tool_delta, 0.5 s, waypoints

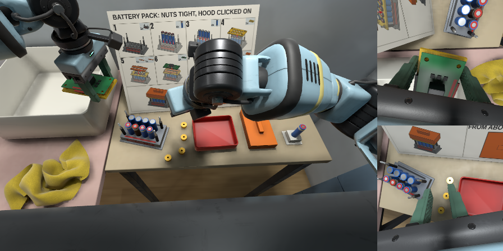R -13 358 279, -27 88 39, 90 8 43, 27. L -235 346 343, 0 100 1, -21 1 -98, 69. Base. Head -3 58. Camera 1298, 0 84 53, 100 0 0

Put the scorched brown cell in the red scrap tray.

R535382539505532476497 L454486491500499500492 B500500500 E500500
